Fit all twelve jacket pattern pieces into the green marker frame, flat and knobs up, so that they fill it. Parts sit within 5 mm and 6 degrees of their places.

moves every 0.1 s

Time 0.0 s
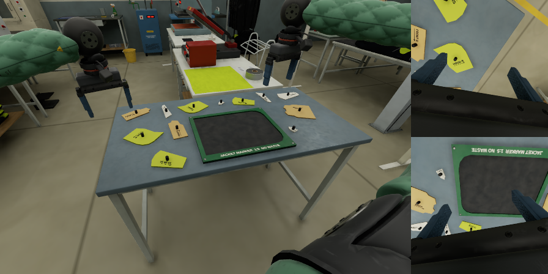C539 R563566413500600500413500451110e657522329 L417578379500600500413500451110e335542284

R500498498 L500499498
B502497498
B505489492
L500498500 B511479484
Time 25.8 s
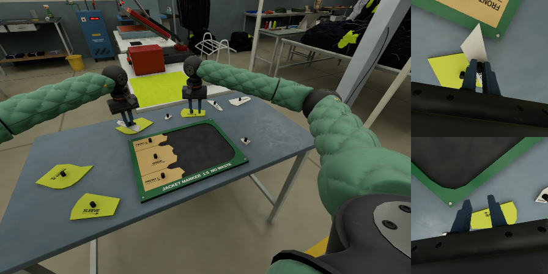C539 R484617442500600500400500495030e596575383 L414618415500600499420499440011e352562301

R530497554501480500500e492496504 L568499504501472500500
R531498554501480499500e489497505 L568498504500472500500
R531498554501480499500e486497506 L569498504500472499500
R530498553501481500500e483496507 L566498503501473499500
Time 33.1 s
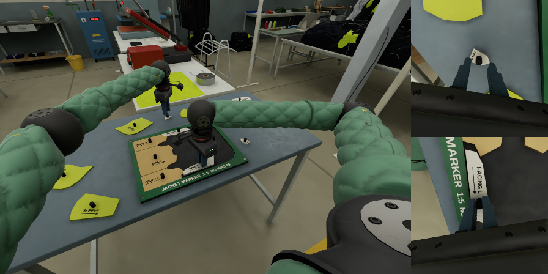C539 R492626364500600500442500581011e616580371 L444625452500600500483500402030e406563330

R500504499 L500509499
R500504498 L499509498
R497503496 L499508497
R493501494 L499506498
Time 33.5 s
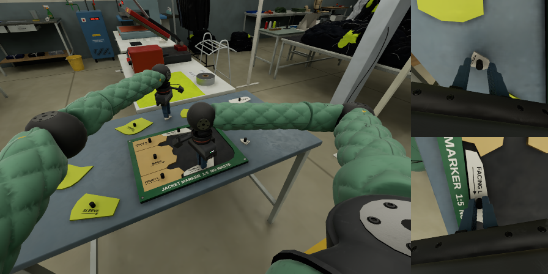C539 R492628363500600500442500581011e616581371 L444629452500600500483500402030e407566330

R493500494 L500503498
R495499495500500500519 L500502498500500500470
R498499497
hold
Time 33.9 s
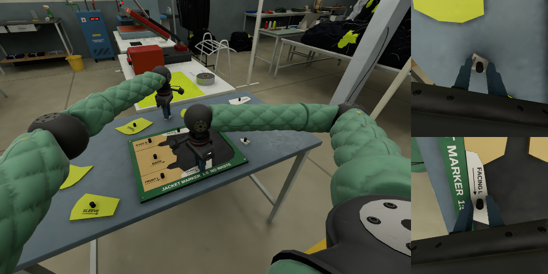C539 R490629362500600500442500581030e614582372 L445631452500600499483499402016e408566330

hold
R500497499 L499496498
R500488498 L499489498
R500478499e500490503 L500481497
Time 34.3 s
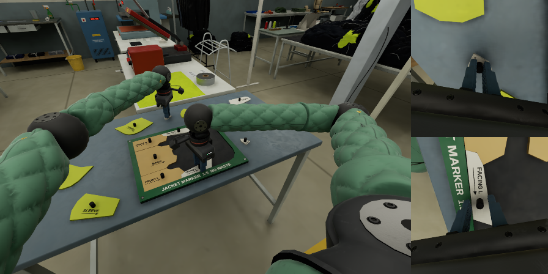C539 R490628362500600500442500581030e614582372 L444629452500600499483499402011e407566330

R504474503 L502475491501501500500
R511475508 L504474484500503500500
R521481515 L506477473500506499500
R530486523 L510482463500509499500
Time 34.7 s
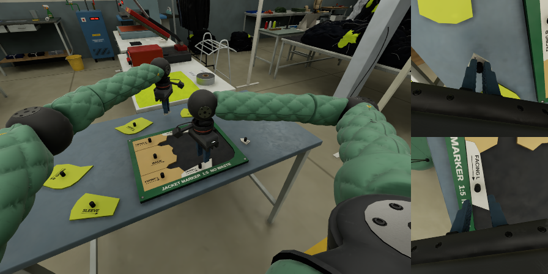C539 R494618365500600500442500581030e619575370 L446620446500600500478500402011e398561328

R539492531 L512490450500512499500
R547496538 L515495440499515500500
R551498541 L516499435499516500500
R552499541 L517499435499516500500e468511483
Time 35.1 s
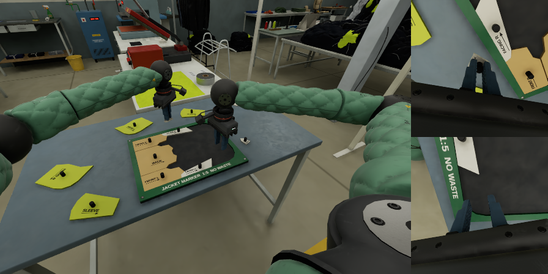C539 R512616380500600500442500581030e636568359 L452617425499600501460501408011e379561320

R551499541 L516500436499516499500e472512484
R550499541 L516500435498516499500e476512485
R543502535 L516499435499516499500e477508485
R534507526 L517499436499516500500e481505487
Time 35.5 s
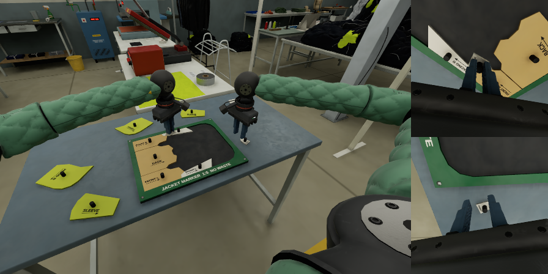C539 R532617397499600500442500581030e648562347 L458617400500600501441501419011e365564312

R524515518 L517500435499516500500e485506489
R514518511 L517499437499515500500
R506513505 L514502444499514500500
L511505455499511500500
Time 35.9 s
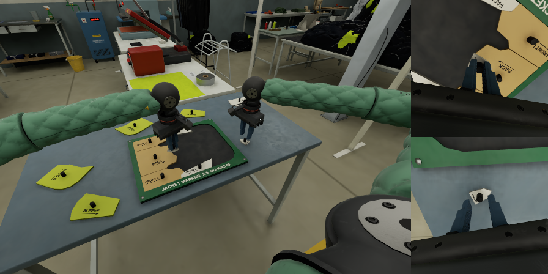C539 R539624403500600500442500581030e651561344 L464618375500600501425500434011e358566307

L507509470499507500500
L505512481499505499500
L503516490
L501516496500501500500
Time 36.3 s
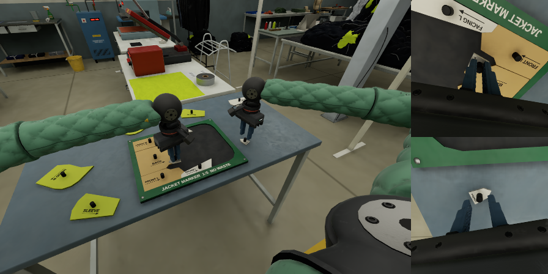C539 R539624403500600500442500581030e651561344 L467623367500600500420500440011e356569305

L500511498
hold
hold
hold
R500502499 L500501499
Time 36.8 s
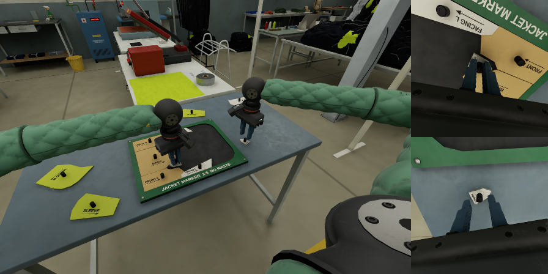C539 R539624403500600500442500581030e651561344 L467626366500600500420500440011e356570305

R501507499 L501503500500499500500
R501510499 L501505499
R500509499 L499504499
R499508499 L495503496
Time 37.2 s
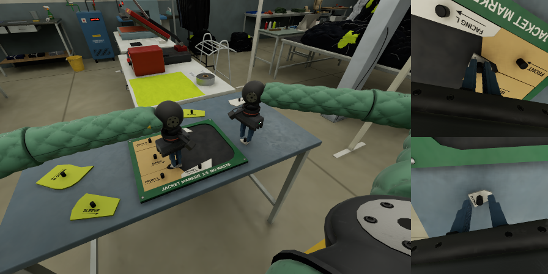C539 R539628403500600500442500581030e651562344 L467629366500600500421500439011e357572305

R499506499 L491501495
R500503499 L491500495
R500501498500500500470 L493499496500500500519
hold
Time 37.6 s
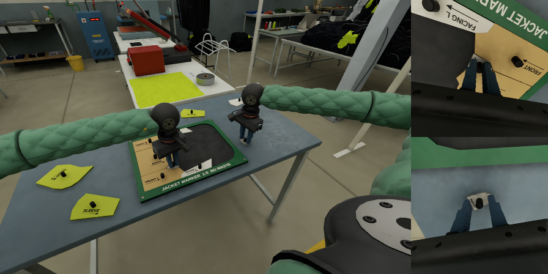C539 R539630403500600500442500581030e651562344 L464629365500600500421500439011e354572303

hold
L500499499
hold
hold
R499497499 L500497499
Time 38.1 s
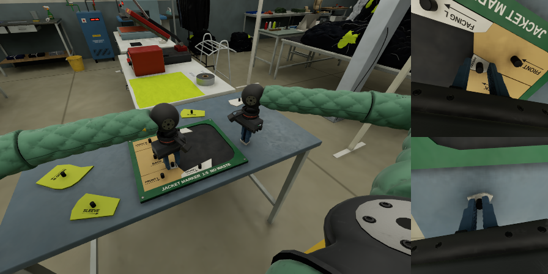C539 R539630403500600500442500581011e651562344 L464629365500600500421500439030e354572303

R500490499 L500488499
R499481499501499500500 L499478498
R494475498501497500500 L495474495
R486474498500494500500 L489476491
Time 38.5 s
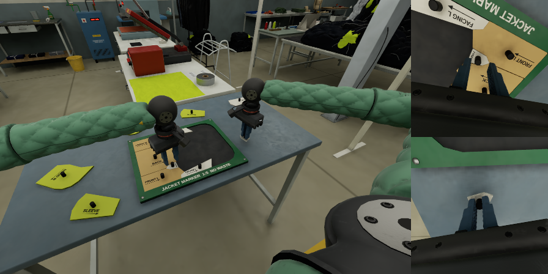C539 R538624403500600501439499580011e650562344 L463622364500600500421500439030e353568303

R473477498500490500500 L479480485
R461483497500486500500 L470485479
R448490496500481499500e461518539 L461492471
R440495495500477499500e453520543 L455496466
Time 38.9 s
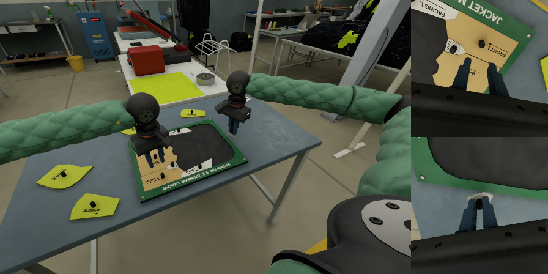C539 R521618402500600500423500564011e641566354 L450617355500600500421500439030e343565294

R436497495500475500500e448520543 L451498464
R436498495500475500500e447520540 L451499464
R437498496500475501500e442518538 L452499464
R437499495500475500500 L453499465
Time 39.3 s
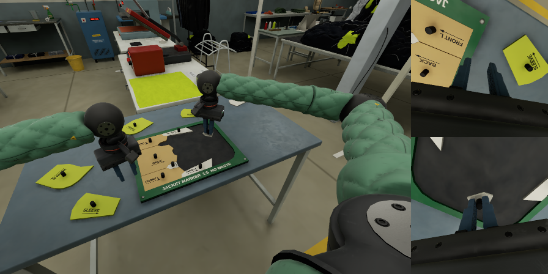C539 R496618401500600499406500533011e621573371 L431617341500600500421500439030e327565273

R437498496501475500500 L453498465
R435499495501475500500 L452500464
R435498495500475501500e436510527 L458503469
R438499495500476501500 L468507476
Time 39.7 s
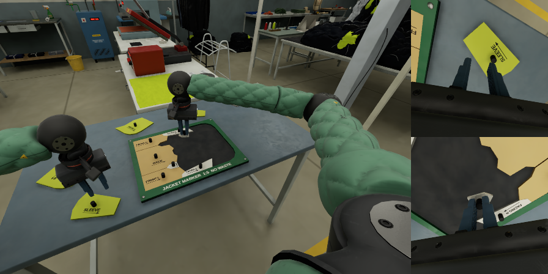C539 R470617400500600500400500498011e597578383 L413618328500600500421500439030e316565251

R446500496500479500500 L478514483
R457504497501483500500 L486518489
R471507498501489501500 L495513494
R483512498500493501500 L499504498
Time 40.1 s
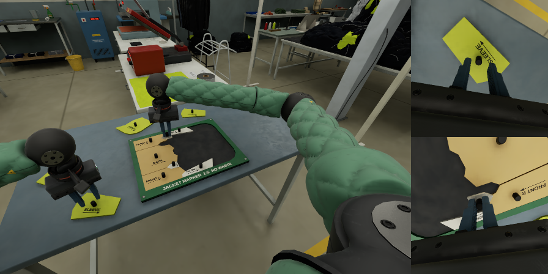C539 R454620399500600500403500477011e580580388 L408624324500600500421500439030e314567242

R493515498
R499516499500499500500
R501510500 L501498499
hold
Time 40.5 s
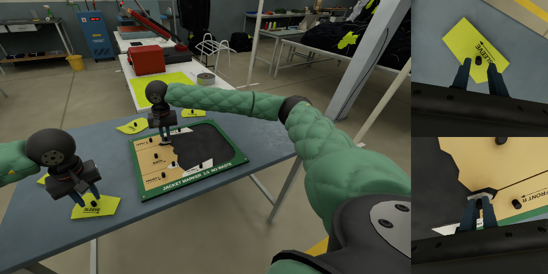C539 R453626399500600500403500475011e578583388 L408624324500600500421500439030e313567242

R500499499
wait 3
R501498500 L501499500
R502498500 L502499500
hold
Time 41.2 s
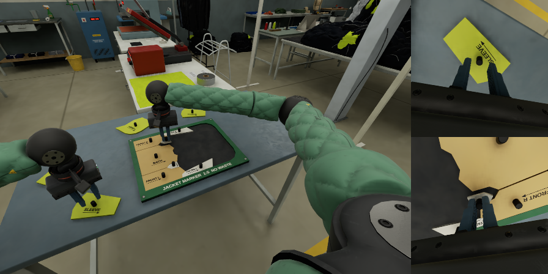C539 R453626399500600500403500475011e578583388 L408624325500600500421500439030e313568242

R501499499
L500499499
hold
R500499499
R500501498
R500503498
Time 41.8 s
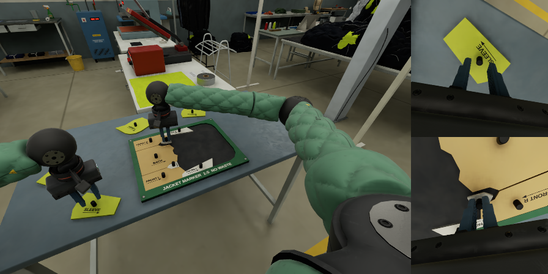C539 R453627398500600500403500475011e578583388 L408624325500600500421500439030e313568243

R500505498
R498504498
R495502496
R493500495e490501502
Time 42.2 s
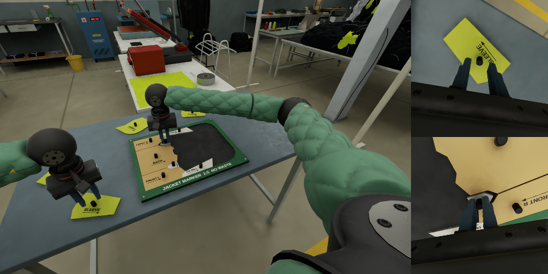C539 R452628398500600500403500475011e577585388 L408624325500600500421500439030e313568242

R494500496
R496499497500500500519
hold
hold
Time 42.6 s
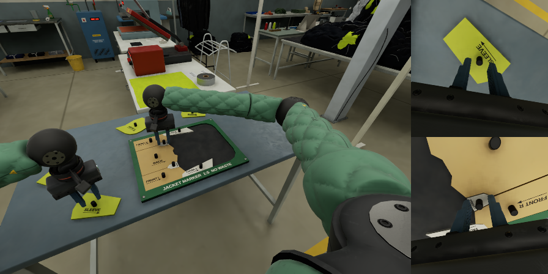C539 R450629397500600500403500475030e576584388 L408624325500600500421500439030e313568243

hold
R501493499
R501483499
R501475502
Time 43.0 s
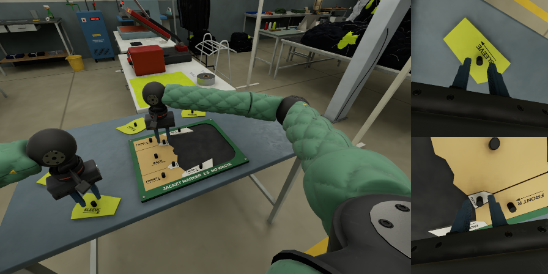C539 R450625397500600500403500475030e576583388 L408624325500600500421500439030e313568242

R503474508
R507478517500501500500
R512483527500502500500
R517489538500503500500
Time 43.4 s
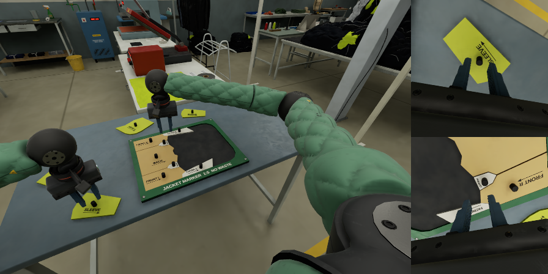C539 R454617406500600500403500477030e577579389 L408624325500600500421500439030e313568243

R521495548500504500500e509494499
R523498554501504500500e506492500
R523498555501504500500
R523498555500504500500
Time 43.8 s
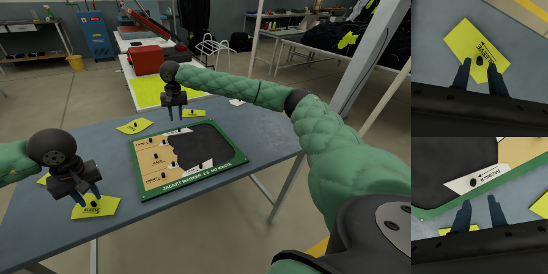C539 R463617428500600500402500482030e582576388 L408624325500600500421500439030e313568242

R524498555500504500500
R523498555501503500500
R523498554501503500500
R521500551501503500500e488496504
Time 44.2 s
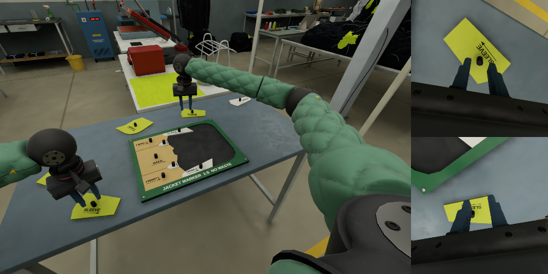C539 R472617450500600499401500487030e582575388 L408624325500600500421500439030e313568242

R518504543501503500500
R513510531501503500500
R509517520
R504516510
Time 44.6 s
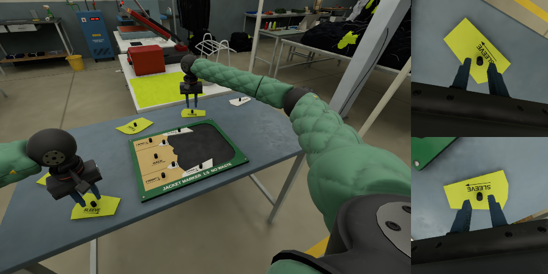C539 R477622463500600499400500490030e581575389 L408624325500600500421500439030e313568242

hold
R499500499
hold
hold
hold
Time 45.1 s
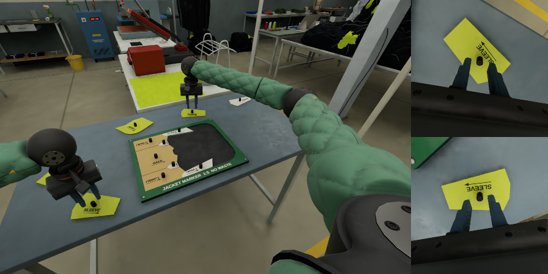C539 R477624463500600500400500490030e580576389 L408624325500600500421500439030e313568242

hold
R499498498
hold
R499498498
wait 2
